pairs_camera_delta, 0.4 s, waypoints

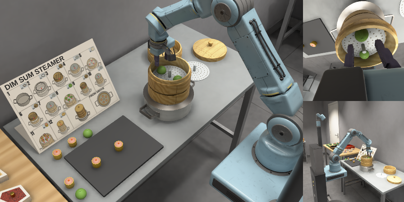R 26 -155 1373, 0 71 71, 70 -51 51, 47. Base. Camera 1085, 1 -71 -70

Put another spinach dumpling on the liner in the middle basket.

position x=-42 y=-10 z=-55 rotation rx=-0.3 ry=-4.4 rz=-4.2 grip=+8 | base forward=+0 left=+0 turn_left=+0.0
